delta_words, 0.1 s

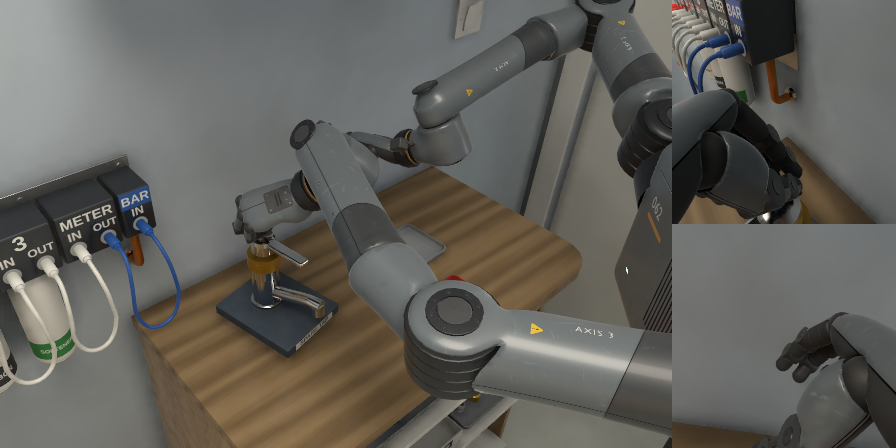R 13 608 924, -60 79 -11, -48 -25 84, 67, tips 17 5 123, 27 88 125, 6 88 125, -16 88 121. L -121 608 788, -24 85 47, 92 4 40, 0, tips 18 -40 123, 24 -52 125, 6 -47 121, -13 -41 61. Base. Camera 796, 1 61 79, 100 -2 0

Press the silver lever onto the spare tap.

R left 1 down 1 close 1t500499500i500500500m500500500r500500500 L right 1 down 1 away 1 tipaway 0 open 1t499497499i500502500m500498503r500500500 B500500500
